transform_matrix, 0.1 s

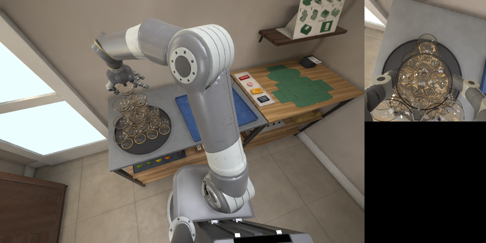R 585 435 348, 31 15 -94, 45 -89 0, 83, tips 0 -56 176, 30 107 171, 0 51 178, -30 106 172. Camera 10 153 859, 55 -3 -84, -5 -100 0
matrix: 0.840 0.446 0.307 0.585 0.419 -0.895 0.154 0.435 0.344 -0.001 -0.939 0.348; gripper: 0.083; thumb: 0.000 -0.056 0.176; index: 0.030 0.107 0.171; middle: 0.000 0.051 0.178; ring: -0.030 0.106 0.172

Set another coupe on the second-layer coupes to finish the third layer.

matrix: 0.841 0.446 0.305 0.584 0.418 -0.895 0.156 0.434 0.343 -0.003 -0.939 0.348; gripper: 0.069; thumb: 0.000 -0.050 0.175; index: 0.030 0.106 0.171; middle: 0.000 0.044 0.177; ring: -0.030 0.110 0.168
